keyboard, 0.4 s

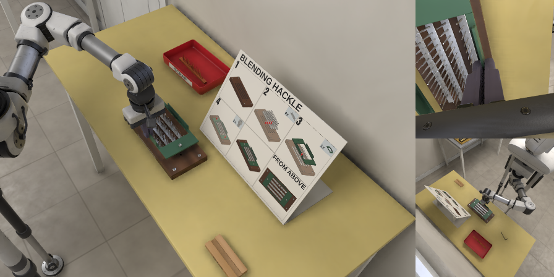R -180 928 777, 0 100 1, -82 0 -58, 3. Base. Camera 1008, 0 78 63, 100 0 0

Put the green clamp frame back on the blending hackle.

> d1 f25 s1 x3
